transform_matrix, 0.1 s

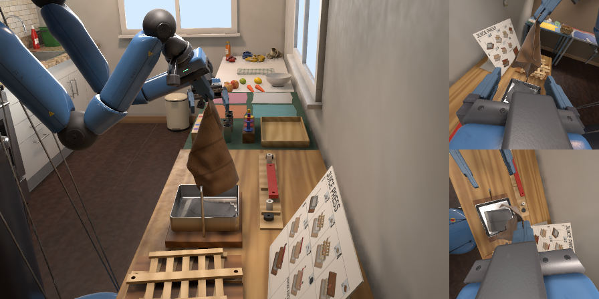R 578 -62 427, 44 36 -83, 90 -14 41, 3. L 570 85 349, 16 -94 -31, -99 -17 0, 94. Base. Camera 656 -1082 709, -3 92 -40, 100 3 -3
right matrix: -0.029 0.900 0.435 0.578 0.922 -0.144 0.359 -0.062 0.386 0.412 -0.825 0.427; gripper: 0.003
left matrix: 0.054 -0.985 0.163 0.570 -0.310 -0.171 -0.935 0.085 0.949 0.000 -0.315 0.349; gripper: 0.094
base: 0.000 0.000 0.000

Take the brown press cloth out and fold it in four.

right matrix: -0.034 0.920 0.391 0.581 0.873 -0.163 0.459 -0.065 0.486 0.357 -0.798 0.426; gripper: 0.000
left matrix: 0.054 -0.985 0.162 0.570 -0.310 -0.171 -0.935 0.085 0.949 0.000 -0.315 0.349
